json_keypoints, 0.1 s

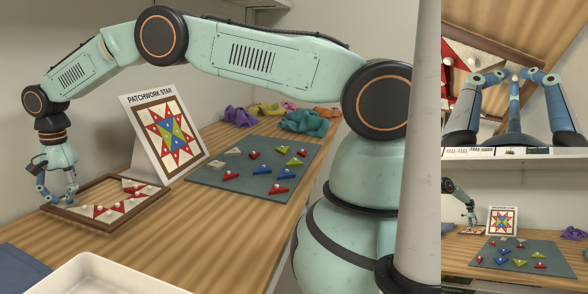R 664 99 39, 0 -1 -100, 99 -13 0, 21, tips 0 -18 146, 16 9 146, -17 9 146. Base. Camera -2 550 419, 42 -85 -33, -90 -45 1
{"arm": {"points": [664.8, 100.1, 158.6, 643.8, 102.2, 38.6, 684.8, 96.6, 38.5], "thumb": [0.0, -18.4, 146.4], "index": [16.2, 9.3, 146.2], "middle": [-16.5, 9.5, 146.4]}, "base": [0.0, 0.0, 0.000]}

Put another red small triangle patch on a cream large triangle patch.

{"arm": {"points": [664.8, 100.1, 163.1, 643.3, 102.3, 43.1, 685.3, 96.6, 43.0], "thumb": [0.0, -19.1, 146.4], "index": [16.7, 9.7, 146.5], "middle": [-16.7, 9.1, 146.3]}}
